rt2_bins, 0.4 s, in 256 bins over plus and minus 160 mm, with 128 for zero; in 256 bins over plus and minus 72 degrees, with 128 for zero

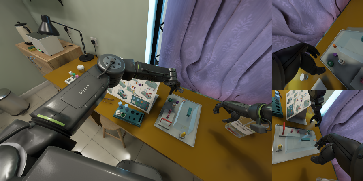R 420 -302 964, 0 0 -100, 88 48 0, 31, tips 12 18 104, 20 61 105, 6 61 105, -8 34 55, -18 32 50. L 600 -116 874, -1 0 -100, -83 55 1, 40, tips 13 -13 104, 20 -66 105, 5 -65 105, -8 -34 56, -18 -33 50. Base. Head 14 49. Camera 130 17 1369, 64 17 -75, 25 -97 0

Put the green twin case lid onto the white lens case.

0 128 128 128 128 128 128 159 128 128 128 128 128 128 128 128 128 128 128 128 128 128 128 134 125 89 128 128 136 128 128 128 128 128 128 128 128 128 128 128 128 128 128 128 128 128 128 128 128 128
